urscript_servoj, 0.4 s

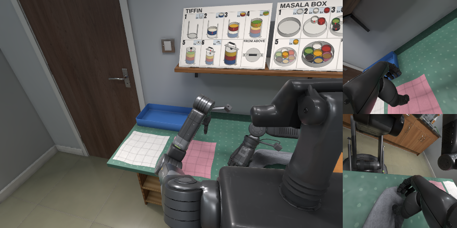R joints 91 24 -98 95 113 -68 -72, 388 -11 798, 7 -7 -100, -71 69 -10, 39, tips 15 20 124, 21 72 125, 4 76 125, -12 72 122, -28 75 109. L joints 57 18 -25 108 23 -111 31, 550 159 932, 0 0 -100, -100 0 0, 60, tips 15 -9 124, 21 -84 126, 4 -84 125, -12 -85 122, -28 -87 109. Torso joints 216. Base. Camera -196 194 1509, 82 15 -55, 14 -99 -7
servoj([1.5833, 0.4162, -1.7068, 1.6659, 1.9804, -1.1892, -1.2510]) # right
rq_move(151) # right
set_thumb([0.015, 0.020, 0.124]) # right
set_index([0.021, 0.072, 0.125]) # right
set_middle([0.004, 0.076, 0.125]) # right
set_ring([-0.012, 0.072, 0.122]) # right
set_little([-0.028, 0.075, 0.109]) # right
servoj([0.9952, 0.3136, -0.4412, 1.8810, 0.4068, -1.9357, 0.5388]) # left
rq_move(95) # left
set_thumb([0.015, -0.009, 0.124]) # left
set_index([0.021, -0.084, 0.126]) # left
set_middle([0.004, -0.084, 0.125]) # left
set_ring([-0.012, -0.085, 0.122]) # left
set_little([-0.028, -0.087, 0.109]) # left
set_torso([0.216])
set_base([0.000, 0.000, 0.0000])

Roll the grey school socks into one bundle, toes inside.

servoj([1.5790, 0.4206, -1.7059, 1.6530, 1.9799, -1.1967, -1.2661]) # right
rq_move(180) # right
set_thumb([0.015, 0.026, 0.124]) # right
set_index([0.021, 0.066, 0.125]) # right
set_middle([0.004, 0.071, 0.125]) # right
set_ring([-0.012, 0.064, 0.122]) # right
set_little([-0.028, 0.068, 0.109]) # right
servoj([0.9958, 0.3131, -0.4416, 1.8796, 0.4066, -1.9353, 0.5384]) # left
set_index([0.021, -0.085, 0.126]) # left
set_middle([0.004, -0.084, 0.126]) # left
set_base([0.000, 0.000, 0.0001])
